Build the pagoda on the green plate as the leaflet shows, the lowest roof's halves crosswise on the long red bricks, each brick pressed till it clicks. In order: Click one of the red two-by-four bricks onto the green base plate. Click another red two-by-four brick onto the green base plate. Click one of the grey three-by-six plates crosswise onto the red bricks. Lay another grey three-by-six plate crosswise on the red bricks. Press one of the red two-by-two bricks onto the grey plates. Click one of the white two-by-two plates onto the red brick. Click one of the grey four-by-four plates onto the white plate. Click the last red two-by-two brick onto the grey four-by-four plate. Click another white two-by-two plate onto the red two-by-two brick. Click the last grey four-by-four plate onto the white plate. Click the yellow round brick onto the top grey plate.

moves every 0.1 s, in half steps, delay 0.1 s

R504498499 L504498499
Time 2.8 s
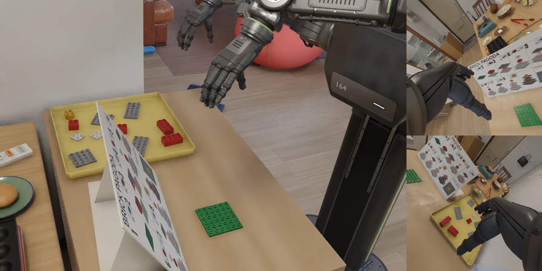C536 R506630542500600500422500438081t513490603i518589604m503590605r489590602l476588586e568620607 L517605429500600500578500562081t513510603i518411604m503410605r489410602l476412586e609559419

B500496500
B502487499
B504475499
L497500508 B505463499
B506454498
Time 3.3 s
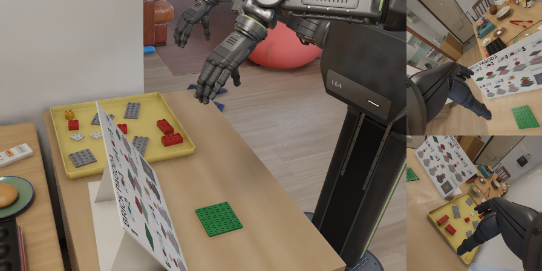C536 R502630546500600500422500438081t513490603i518589604m503590605r489590602l476588586e564620611 L513605433500600500578500562081t513510603i518411604m503410605r489410602l476412586e605559422

R497502508 B507448498
B507446498
B507447498
B506452498
B505460498
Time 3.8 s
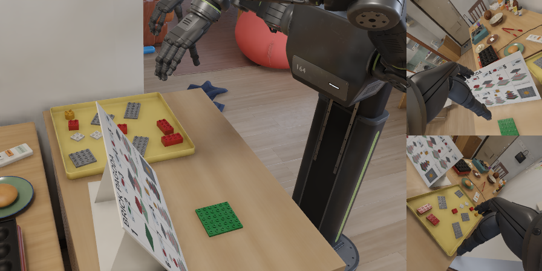C536 R481630568500600500421500439081t513490603i518589604m503590605r489590602l476588586e546620630 L492605455500600500579500561081t513510603i518411604m503410605r489410602l476412586e585559441

B504470499
B503482499
hold
hold
hold
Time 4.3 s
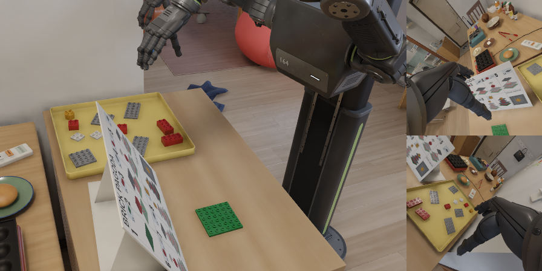C536 R473630576500600500421500439081t513490603i518589604m503590605r489590602l476588586e536620640 L484605463500600500579500561081t513510603i518411604m503410605r489410602l476412586e575558451

hold
hold
hold
hold
hold
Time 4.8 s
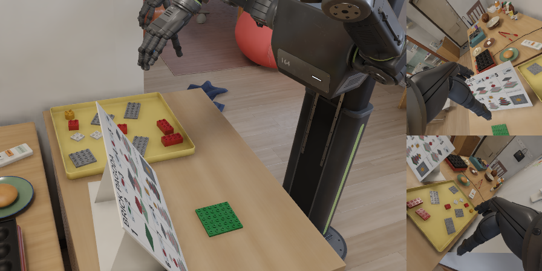C536 R474630576500600500421500439081t513490603i518589604m503590605r489590602l476588586e536620640 L484605463500600500579500561081t513510603i518411604m503410605r489410602l476412586e575559451

hold
Rm500497500
Ri498500500m500480498r500487501l500496502
Ri496500500m501457483r500463494l502476506
Ri495500500m502452463r502447471l505451493
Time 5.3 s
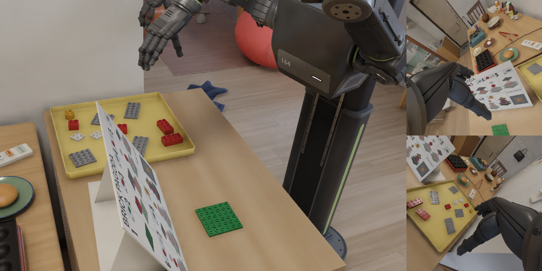C536 R474630575500600500421500439081t513490603i517589604m503578605r489583603l476585587e536620640 L484605462500600500579500561081t513510603i518411604m503410605r489410602l476412586e575559451

Rm501468462r502457456l506449470
Rm501488475r502481462l504469460
Rr501496481l501491469
Rm500499495l500501488
R503500501t500501501i500498501r500499496l500501496
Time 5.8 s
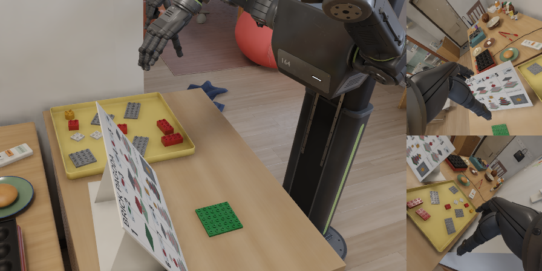C536 R474630575500600500421500439060t513489603i513587604m505537565r492534559l482532552e536620640 L484605462500600500579500561081t513510603i518411604m503410605r489410602l476412586e575558451

R505512507t500507501i500493500
R508528514t500510499i500488493
R510542522t500512494i500488489e534534504
R511548524i500489487e535538502
R504542500i501490492
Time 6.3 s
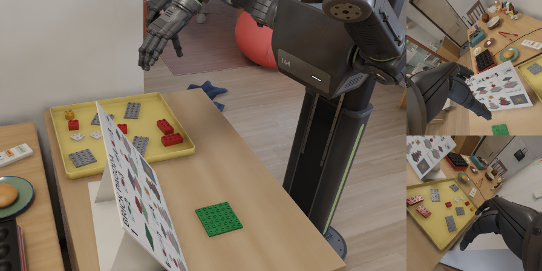C536 R475635578500600500421500439040t513502602i513573597m505537562r491533556l482533550e540622640 L484605462500600500579500561081t513510603i518411604m503410605r489410602l476412586e575558451

R495536470i501489496
R486542441500502500500t498496491i501490499e462500489
R484554423t499500488i501495500e449504483
R486570413500506500500t500508491i501495500e443512479
R492578407500506500500t501511494e437508475
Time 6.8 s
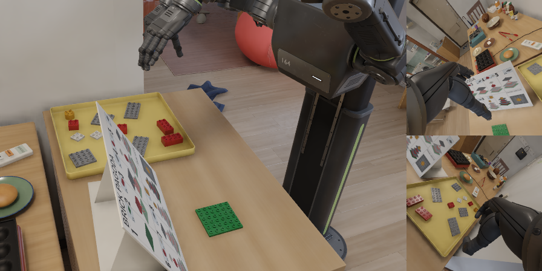C536 R472646569501600500420500440029t513506595i514560592m505537562r491533556l482533550e537625639 L484605462500600500579500561081t513510603i518411604m503410605r489410602l476412586e575558451

R500582404501508502500t501510497i500497500e434502472
R508584403499508503500t501509499e430490469
R517586404499510503500t500503500e423468465
R523588403498508501500t499499499i500497499m500500498r500501498l501500498e410448455
R531586407498508501500t500499499i500499500m500500501r500501500l501500500e390408437
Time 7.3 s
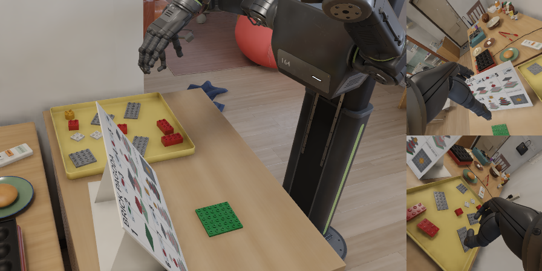C536 R472664549500600500417501445015t514519591i514557592m505536562r491533556l482533550e522624633 L484605462500600500579500561081t513510603i518411604m503410605r489410602l476412586e575558451

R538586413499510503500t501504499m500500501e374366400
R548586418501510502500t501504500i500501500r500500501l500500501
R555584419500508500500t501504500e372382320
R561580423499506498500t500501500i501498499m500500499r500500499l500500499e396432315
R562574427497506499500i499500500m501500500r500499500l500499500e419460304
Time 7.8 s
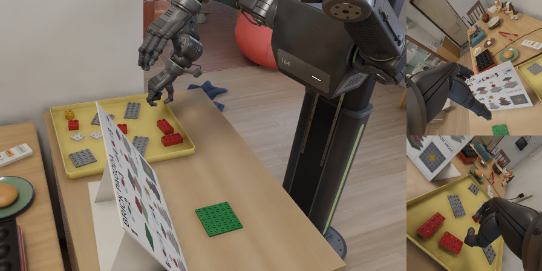C536 R480682531499600502413500450012t514521590i514556591m505536562r492534556l482533550e496599610 L484605462500600500579500561081t513510603i518411604m503410605r489410602l476412586e575558451

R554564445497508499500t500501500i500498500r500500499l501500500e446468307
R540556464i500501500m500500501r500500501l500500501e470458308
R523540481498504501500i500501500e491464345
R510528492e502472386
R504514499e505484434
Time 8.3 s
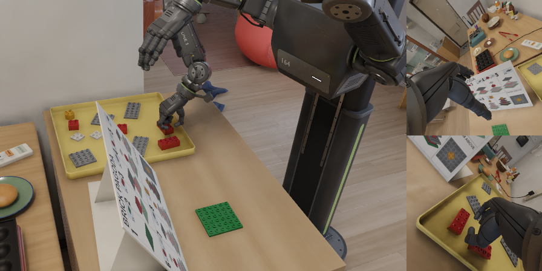C536 R489695522500600500411500454011t514523590i515556591m505536563r492534556l482533550e484591571 L484605462500600500579500561081t513510603i518411604m503410605r489410602l476412586e575558451

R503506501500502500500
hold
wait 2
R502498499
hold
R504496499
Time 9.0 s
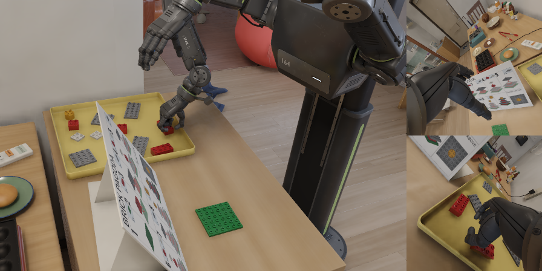C536 R489697522500600500411500455011t514523590i515556591m505536563r492534556l482533550e485589563 L484605462500600500579500561081t513510603i518411604m503410605r489410602l476412586e575558451

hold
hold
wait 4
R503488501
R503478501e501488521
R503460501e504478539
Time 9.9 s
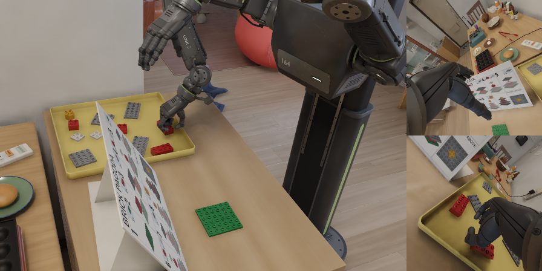C536 R489696522500600500411500455011t514523590i515556591m505536563r492534556l482533550e485589563 L484605462500600500579500561081t513510603i518411604m503410605r489410602l476412586e575558451

R502448499e507474553
R502440499e510470560
R504442499e511474558
R504458499
hold
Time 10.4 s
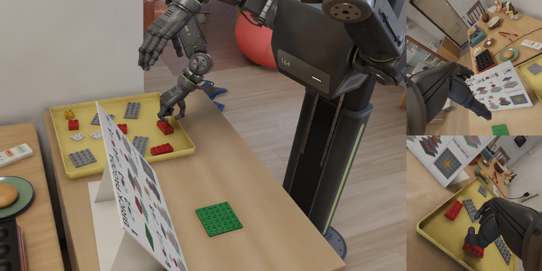C536 R489686522500600500411500455011t514523590i515556591m505536563r492534556l482533550e487583573 L484605462500600500579500561081t513510603i518411604m503410605r489410602l476412586e575558451

hold
hold
hold
R503498501
R501498502
R494494507501502502500
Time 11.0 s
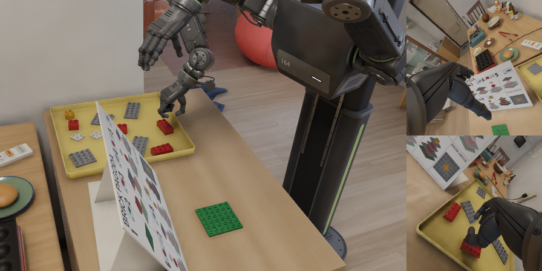C536 R489683522500600500411500455011t514523590i515556591m505536563r492534556l482533550e488582576 L484605462500600500579500561081t513510603i518411604m503410605r489410602l476412586e575559451

R479488519502506506500
R461478534502510510500
R446468550504514516500
R434460568505520518500
R429454583505526519500
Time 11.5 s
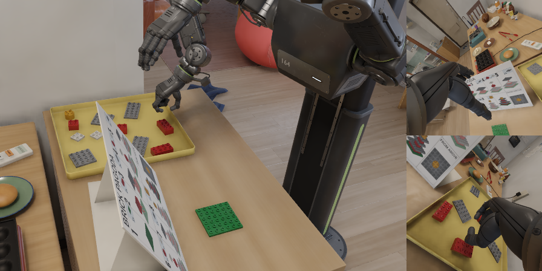C536 R483680526495600501409496459011t514523590i515556591m505536563r492534556l482533550e489580582 L484605462500600500579500561081t513510603i518411604m503410605r489410602l476412586e575559451

R427452596505530519500
R435454604505532518500e545490596
R447460608505534513500e550506603
R461472607502534510500e553526611
R479488596500532504500e552548609
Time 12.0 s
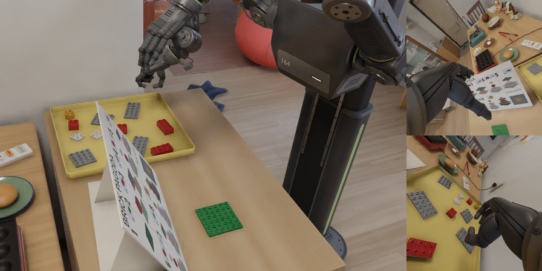C536 R468671546484599506403486478011t514523590i515556591m505536563r492534556l482533550e498577602 L484605462500600500579500561081t513510603i518411604m503410605r489410602l476412586e575558451

R497506576497528497500e548570599
R512522549495522491500e541590585
R525534516491514486500e530606568
R534542483489504483500e519618550
R543544450488494481500e502620527
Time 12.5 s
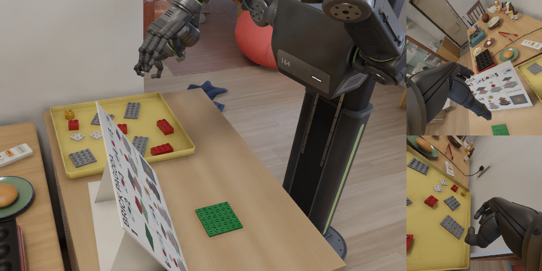C536 R467673561488599505401488497011t514523590i515556591m505536563r492534556l482533550e509591622 L484605462500600500579500561081t513510603i518411604m503410605r489410602l476412586e575559451

R546540423489482483500e490614502
R549530402490474485500e475606479
R549522394493468488500e467592463
R550510389495464491500e462578450
R547500392498462494500e456556440
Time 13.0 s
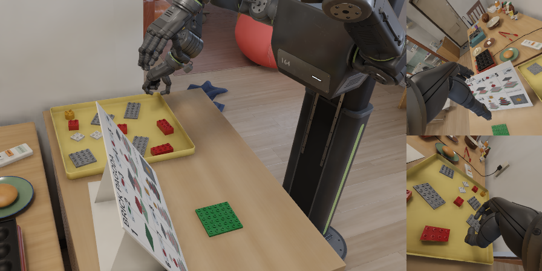C536 R476681546500600497401500486011t514523590i515556591m505536563r492534556l482533550e506614623 L484605462500600500579500561081t513510603i518411604m503410605r489410602l476412586e575558451

R543492400499462498500e456540435
R539488410501464502500e458526441
R534486425503466503500e464518445
R529486440503472503500e470508454
R522488455503478503500e476502460
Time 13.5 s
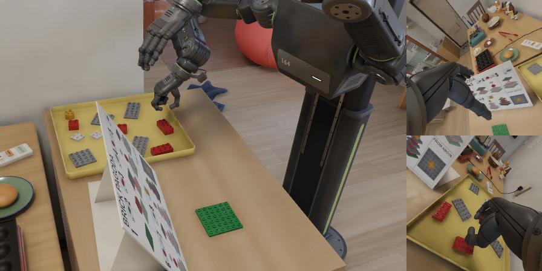C536 R485680525502600498408501460011t514523590i515556591m505536563r492534556l482533550e497623610 L484605462500600500579500561081t513510603i518411604m503410605r489410602l476412586e575558451

R517490470501484504500e485500471
R511494483501490504500e490498485
hold
hold
hold
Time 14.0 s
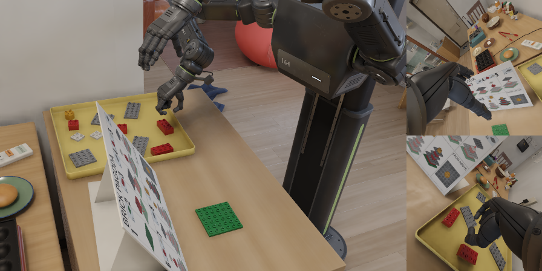C536 R488679519500600500414500450011t514523590i515556591m505536563r492534556l482533550e494624605 L484605462500600500579500561081t513510603i518411604m503410605r489410602l476412586e575558451

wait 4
R496498484
R487498466
R480498448
R478502442
R481518450
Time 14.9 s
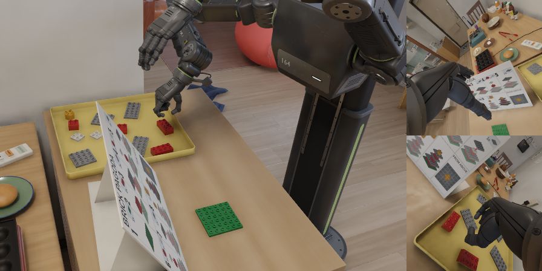C536 R486679514500600500414500450011t514523590i515556591m505536563r492534556l482533550e492625600 L484605462500600500579500561081t513510603i518411604m503410605r489410602l476412586e575558451

R486536463
R494554479
R498564490
R501564497
R502558499
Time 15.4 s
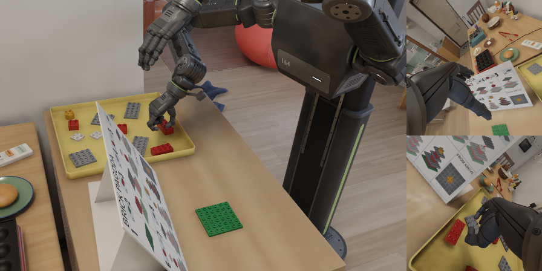C536 R482687507500600500414500450011t514523590i515556591m505536563r492534556l482533550e490631593 L484605462500600500579500561081t513510603i518411604m503410605r489410602l476412586e575558451

R504542499
R502528499
R503514501
hold
hold
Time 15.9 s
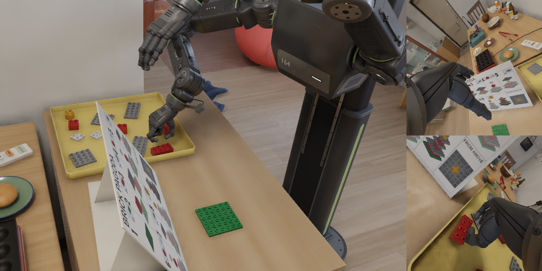C536 R482696507500600500414500450011t514523590i515556591m505536563r492534556l482533550e492635592 L484605462500600500579500561081t513510603i518411604m503410605r489410602l476412586e575558451

hold
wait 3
R504514499e498500494
R504528499
R504536499
R502532499
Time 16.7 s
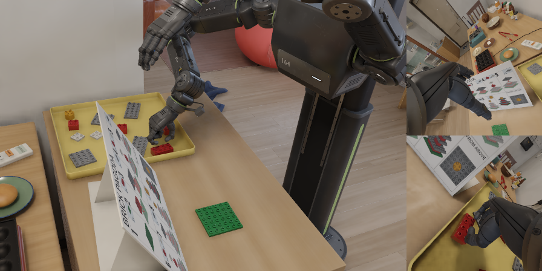C536 R482699507500600500414500450011t514523590i515556591m505536563r492534556l482533550e491635592 L484605462500600500579500561081t513510603i518411604m503410605r489410602l476412586e575558451

R503524501
R503518501
hold
hold
Ri500500501
